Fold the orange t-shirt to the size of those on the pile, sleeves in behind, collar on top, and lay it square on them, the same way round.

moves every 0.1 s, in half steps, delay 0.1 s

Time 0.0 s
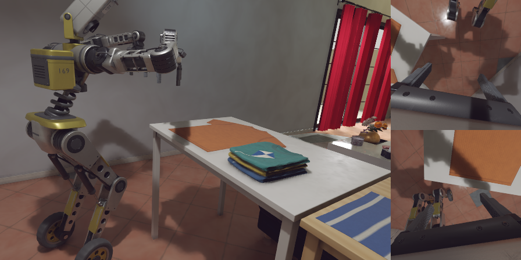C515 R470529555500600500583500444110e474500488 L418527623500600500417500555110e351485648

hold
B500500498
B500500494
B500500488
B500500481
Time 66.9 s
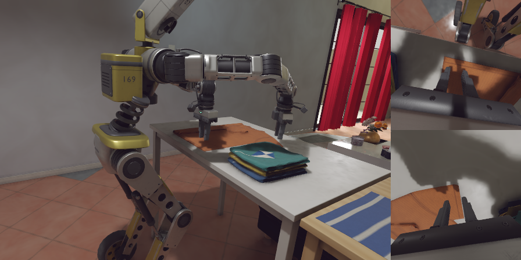C515 R603580527499600509505509401028e564502466 L516580502501600501445499583027e494528570

R503516505500506500500 L503518486498500501500
R501510502 L502510492
hold
hold
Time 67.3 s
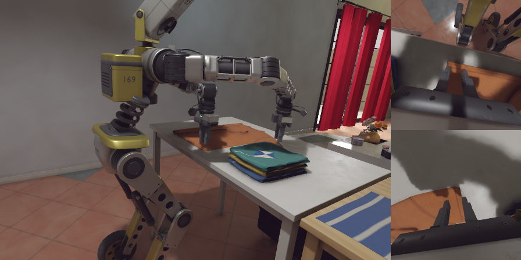C515 R604582527499600509503509400028e564504467 L517582500500600500445500583027e494529568

hold
R500508500 L502508499
R500518500 L502518499
R500522500 L501522497e495516496
R502520499 L501520497
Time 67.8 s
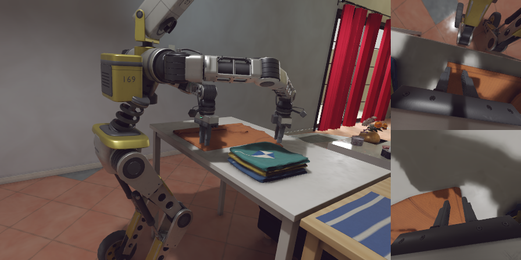C515 R604585527500600509503509400028e563505468 L517585500500600500445500583027e493531568

R501518497 L501518497
R501516497e501498509 L503516498
R500512500e500500507 L503512498
R500508500 L501508497
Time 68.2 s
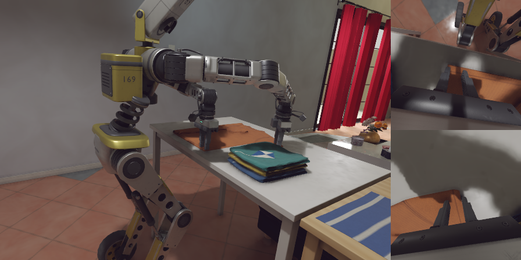C515 R604589527499600509503509400028e563506469 L518589499500600500445500583027e493532567

R500506500 L499506498498500501497
R500504500 L500504500498500501509
L500504500
hold
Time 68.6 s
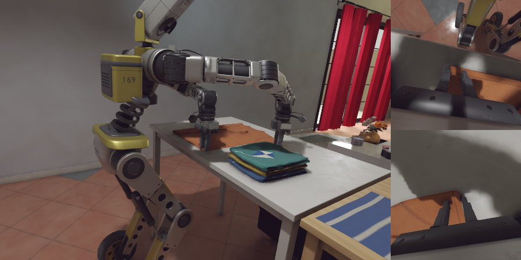C515 R604589527500600509503509400029e563507469 L518589499500600500445500583026e493533567

R499504503 L499504503
R500504504500500500494 L498504504500500500496
R499504505 L496504505
R500502507500500500496 L497504507500500500496
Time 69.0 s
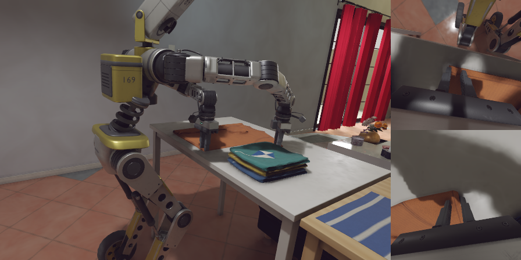C515 R604589527500600509503509400023e563507470 L517589499500600500445500584022e492533567

hold
R499502505500500500496 L499504505500500500497
R500502504 L497504507
R500502504500500500497 L497506507500500500496
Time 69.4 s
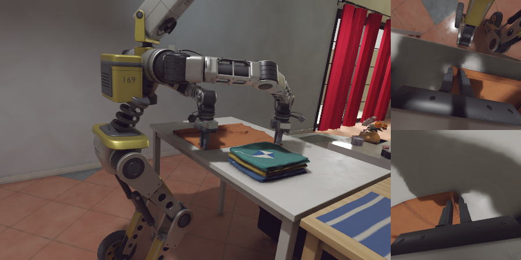C515 R604589529500600509503509400015e563507471 L517589500500600499445501584015e492533568

R500500507 L495506508
R500502507 L496504509
hold
R499500503
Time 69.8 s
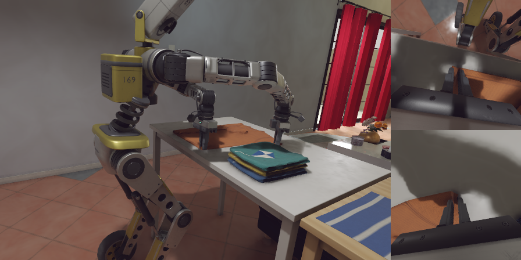C515 R604589530500600509503509400012e563508472 L516589501500600499445501584011e492533569

R501500502500500500494 L499506503503500501494
R501502502500500500494 L498504504503500501494
R500502500
hold
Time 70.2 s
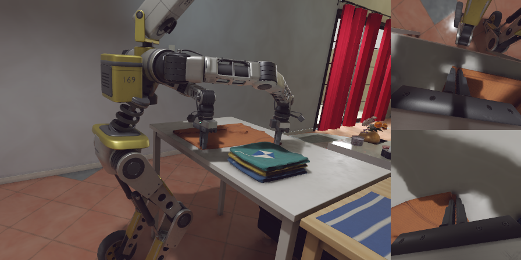C515 R604589530500600509503509400004e563508472 L516589501500600500445500584004e492533569

hold
L499504503500500500490
hold
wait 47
R500492500499498498500 L501502502500500500500
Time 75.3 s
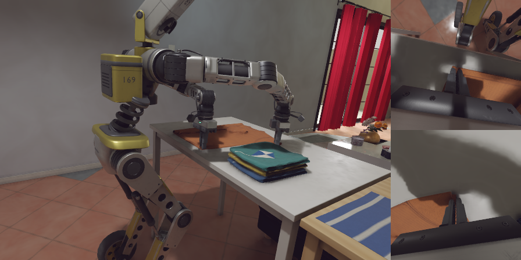C515 R604589530500600509503509400004e563508472 L516589501500600500445500584003e492533569

R500482500498494497500 L499498503497500499500
R499472503497492495500 L499494503496498498500
R499470505496490493500 L499490503495498496500
R495468508496490493500 L498488501495500496500
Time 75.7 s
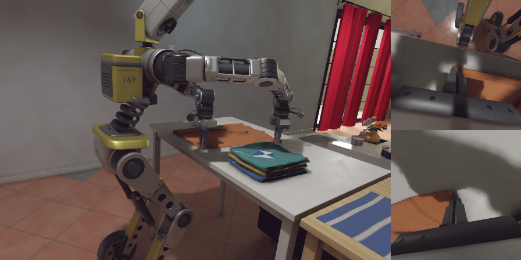C515 R603584531503600507509506401004e563504471 L516588502502600497445503583003e491533571

R494466509496490493500 L498488504493500497500
R491466512496488493500 L498488504493500497500
R490466515496488493500 L497488507493500497500
R488464519496488493500 L495488508494500494500
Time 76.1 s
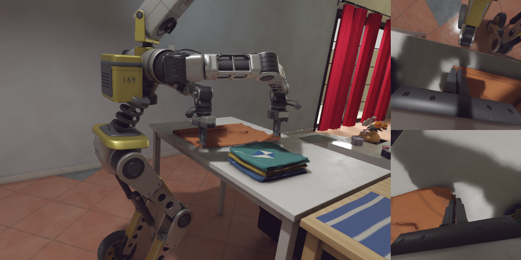C515 R602577533508600504517503402004e563499472 L515585503504600493445509583003e490532575

R484464524495486491500 L494488509494500494500
R482464528495486491500 L494488509492500495500
R481466530495486491500 L493488511492500495500
R477468535493484492500 L491488512492500495500
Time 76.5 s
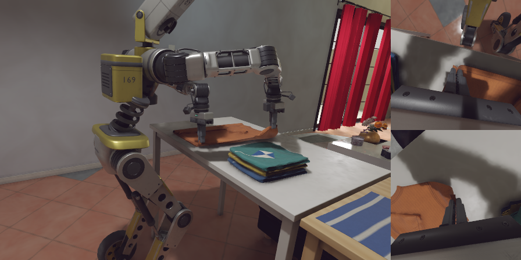C515 R598569539514599501527497404004e561494475 L514583505509599487446515583003e488532581

R474468539492484491500 L491490512492500495500
R470472544494484490500 L490490515492500495500
R469474545494484490500e484476535 L489490516491500496500
R468478547495484491500e483480541 L489492516491500496500
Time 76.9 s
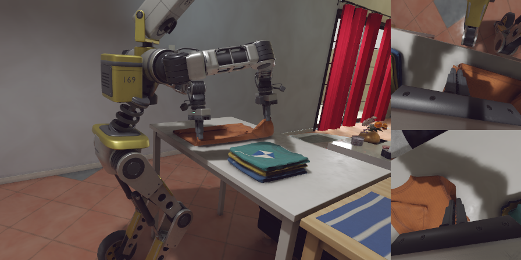C515 R592563548521598498539490408004e559489483 L512580508512598481446522581003e485532587

R467482550495484491500 L488494519492500495500
R467488553494484490500 L488496519491500494500
R465490554494484490500 L486496520491500494500
R462496553494484490500 L486498520492500495500
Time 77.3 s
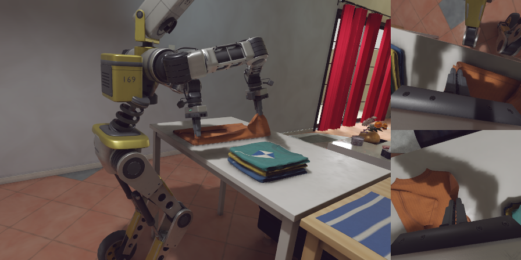C515 R584559560529596497548483414004e554487493 L509579512516596475447530580003e479533594

R464500552494484490500 L488500519492500495500
R465506554494482490500 L488502519491500494500
R467510553494482490500 L487502517490500495500
R466514549495484489500 L487504517491500496500
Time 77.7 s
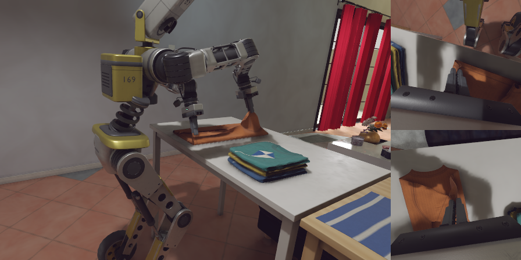C515 R576560571537593497557475422004e548489504 L506579516520593469449537578003e472535601

R469516545497484490500 L489504516492500495500
R472520543495484491500 L490506515492500495500
R474522542494484490500 L492506514491500494500
R475526536494486490500 L491508512492500495500
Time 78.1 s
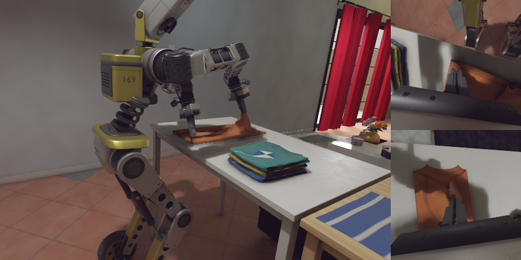C515 R570565581544590498564467431004e541493513 L504580520524590464450543575003e465536607

R480528533495486491500 L490508511492500495500
R482530528495486491500e479534522 L492508510492500495500
R485530525497486490500e484538519 L494508509492500495500
R486530520496486493500e487540517 L498508508494500494500
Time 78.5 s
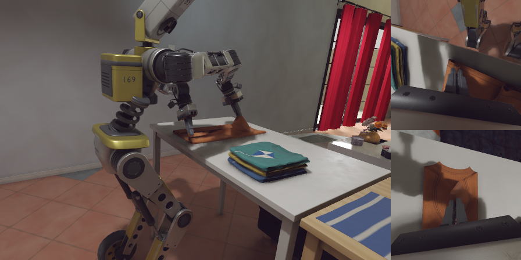C515 R566571587550587499568460439004e536500519 L502582522527587459452549573003e458538610

R489530516496486493500e485532514 L497510507495500496500e484504505
R492530514498488492500e487530510 L496510505493500497500e474512507
R493528511498490492500e491534505 L498508504492500495500
R495526508496490493500e489526509 L498508501493500497500
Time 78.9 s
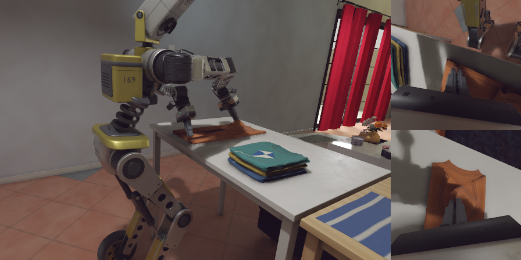C515 R564577590554584501571455446004e533508521 L502584523530584455454554570003e452540612

R496524505496490493500e490516506 L498508501496500498500
R499522503497490495500e497516502 L499506503496500498500
R498520501498492497500e500518500 L500506500495500496500
R500512500498496497500
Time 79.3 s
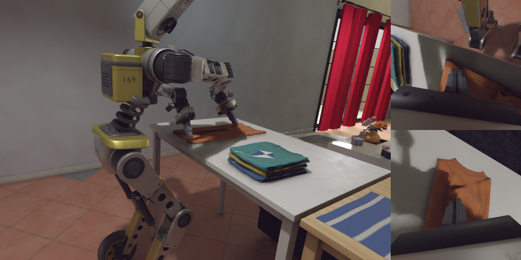C515 R563582591558582503573450453004e532512522 L502586523531582452455557569003e449541613

hold
hold
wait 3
R498502501
R499506503500500500518 L500500500500500500519
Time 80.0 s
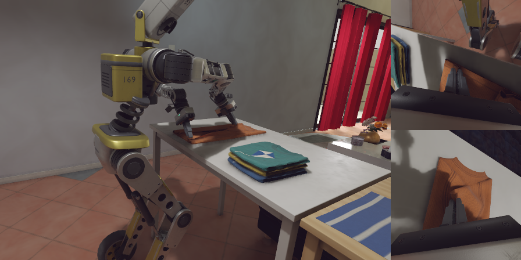C515 R563583591558581503573449453004e532512522 L502586523532582452455557568003e449541613

L498496501
R498502501500500500518 L498494504
R497498502 L497496507
R494498506501500502500 L495500508
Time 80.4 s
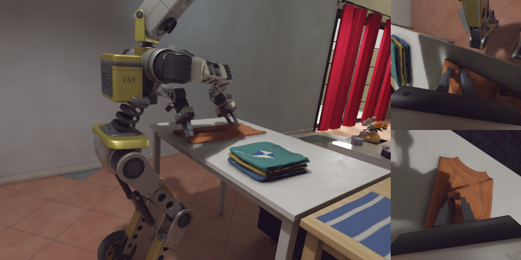C515 R563584592558581503573449453024e531513523 L501585524532582452455557568022e448540613

R490496511505502504500 L493502511504500502500
R487498513509504504500 L490502515509500506500
R484498517512506504500 L489502516511500507500
R481496519513506506500 L488502519512500509500
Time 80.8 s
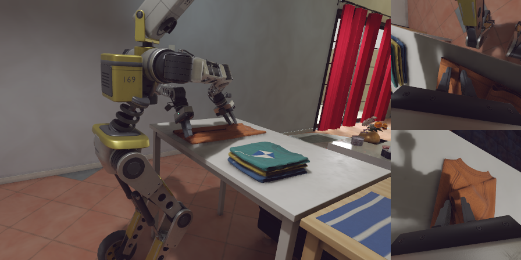C515 R560583594556583506573454448024e530513523 L499585527529585457453552571022e449539614

R479496520514506508500 L487502522512500509500
R477496521514506508500 L486502520512500509500
R477498521514506508500 L486502520515500510500
R479498520514506508500 L488502519514502508500
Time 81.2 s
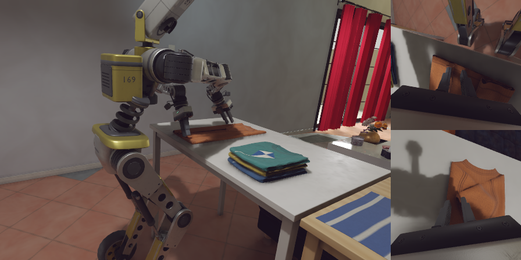C515 R555582599552585512572464441024e529512524 L496586532523591466450541576022e451536615

R488498512 L494502513508500505500
R496500505
L498500501501500502500
hold
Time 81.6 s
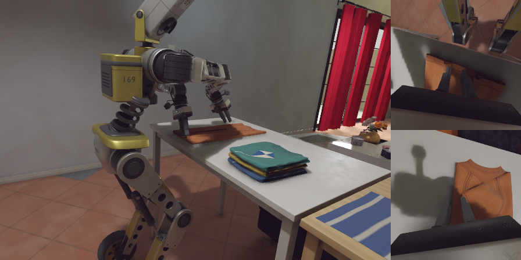C515 R554582601550585515572468439024e529512524 L495586533521593469449537577022e451535615

hold
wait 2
R502494499 L502496499
R500482500e503482498 L500482500e500482500
R500466500e502466499 L500464500e498464501
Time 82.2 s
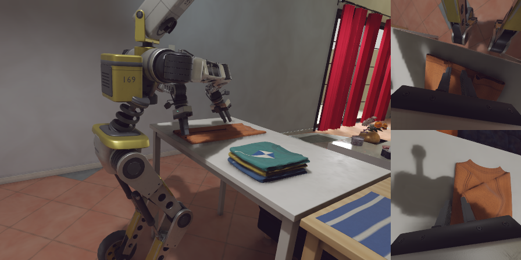C515 R554580600550585515572468439024e529511524 L495584533520593469449537578022e452534615

R500454500e502454499 L500454500e498454501
R500450500e502452499 L500452500e501454502
R500454500e503454498 L500454500e501456502
R498464501e500462500 L500462500e500460500
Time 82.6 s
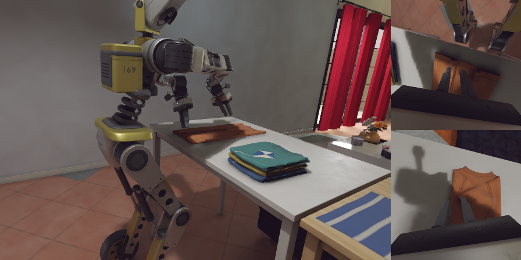C515 R554570600550585515572468439024e530501524 L495574533520593469449537578022e452524615

R500478500e498474501 L500478500e497470499
hold
hold
hold
